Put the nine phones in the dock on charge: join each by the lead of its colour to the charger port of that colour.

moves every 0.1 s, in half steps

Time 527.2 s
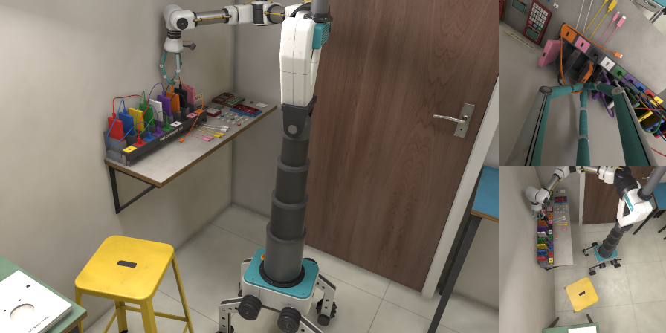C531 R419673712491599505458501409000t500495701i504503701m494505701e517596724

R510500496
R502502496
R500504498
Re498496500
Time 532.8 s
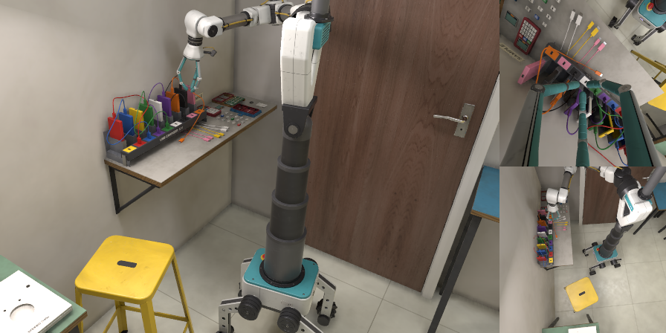C531 R441675692486599509468504405015t500487699i512507699m488507699e531597730

R497618456523480525500t500505500i496497500m504498500e500562488
R487624468525478527500t500505500i496497500m504498500
R483624474527476529500t500505500i496498500m504498500
R483626474527476529500t500505500i496498500m504498500
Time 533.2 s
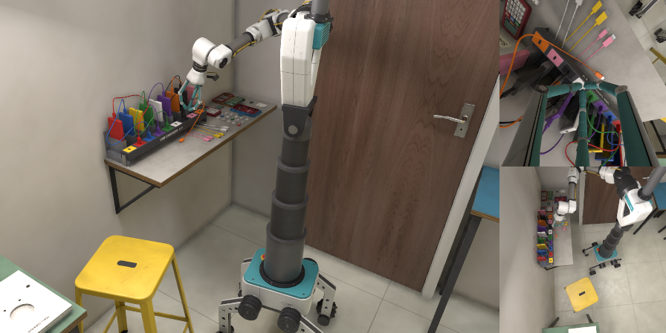C531 R439693688473594519477513404005t500492699i508504699m492505699e530609727

R483624476527478529500t500505500i496498500m504498500
R483614478523480527500i496497500m504498500
R484600480521482523500t500503499i497498499m503498499e497566470
R486576486516486518500t500506498i493496497m506496497e497548476
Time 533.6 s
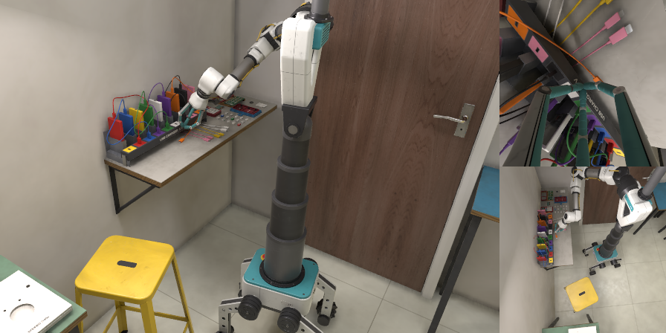C531 R434715685455584529487526404000t500495700i506504700m494504700e529622721

R488556492512490512500i493496497m506496497
R488538498506494508500
R490530502504496504500m506496498
R488524504
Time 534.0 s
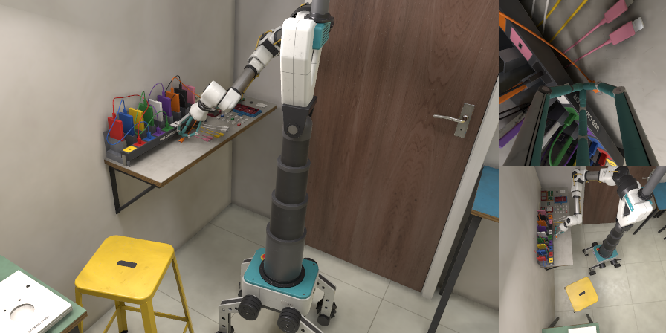C531 R432723684449580531490530405000t500496700i505504700m495504700e528627718

R488520504
R494516502
R502512502
R514510496
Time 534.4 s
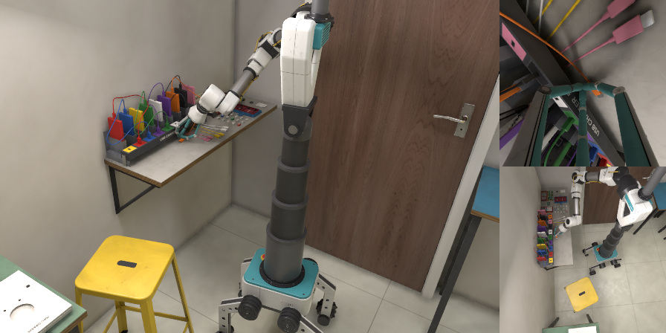C531 R430726685448580531490530405000t500495700i503503699m494503700e527629717

R524510493
R532508487
R538508483t500506497i497498499m507497497
R542506481
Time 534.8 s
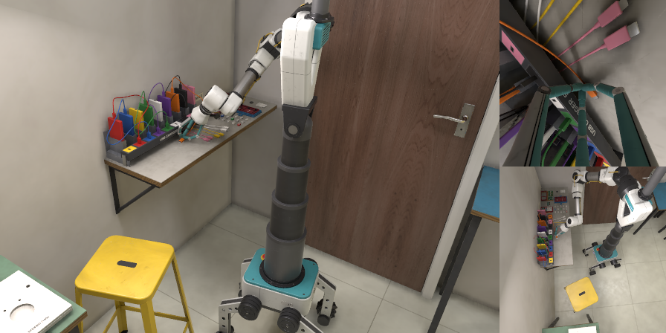C531 R433726684448580531490530405000t500494700i502502698m493502700e529629718

R540504481t500506497i498499499
R530488485t500505498m506497497
R516468492
R506450496
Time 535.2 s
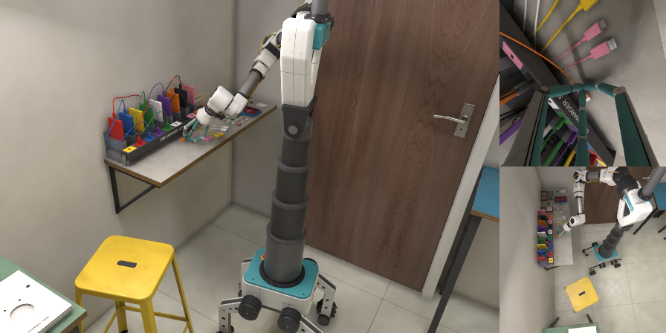C531 R439726681448580531490530405000t500495699i504504699m494503699e532630719

R502448498e504472516
R500460498
hold
hold
